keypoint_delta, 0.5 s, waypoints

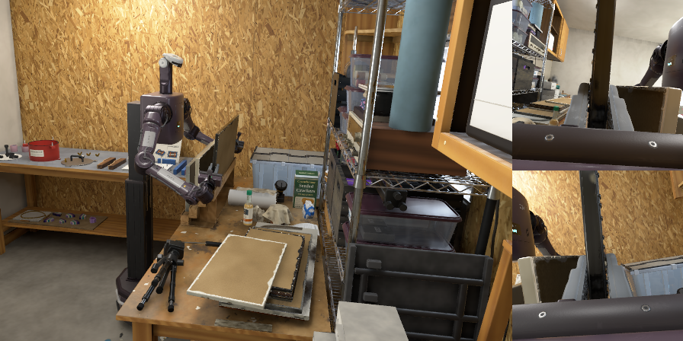R -178 541 1980, 12 -42 90, 99 8 -9, 19. L -113 540 2643, -6 -43 -90, -99 -8 10, 19. Base. Camera 861, 1 27 96, 100 -6 0

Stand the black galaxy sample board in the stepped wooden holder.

R498502495476497502527502497 L499500505473499502529505496 B500500500
